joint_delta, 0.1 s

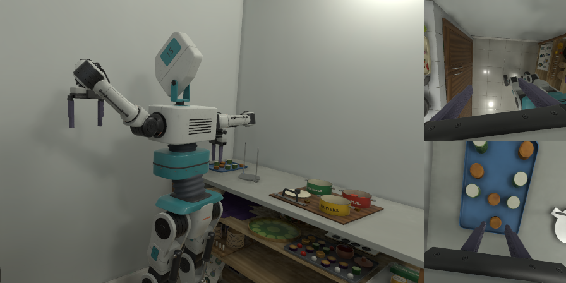R joints 78 104 -91 92 -88 78 86, 278 -631 72, 0 0 -100, -99 14 0, 53. L joints -1 127 26 110 133 -96 32, 330 340 362, 0 0 -100, 0 -100 0, 128. Torso joints 396. Base. Camera -964 1117 527, 59 -80 -15, -80 -60 6

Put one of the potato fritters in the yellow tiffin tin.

R498499497498502494499500 B500500500
